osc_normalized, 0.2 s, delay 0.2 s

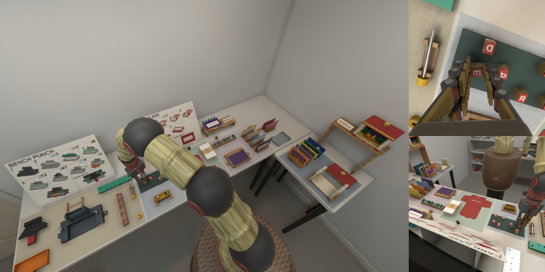R 627 239 50, 1 0 -100, 36 -93 0, 19. Camera 48 156 1007, 55 -34 -76, -52 -86 1

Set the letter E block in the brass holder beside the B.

[-0.115, -0.056, 0.098, -0.012, 0.002, -0.470, 0.77]
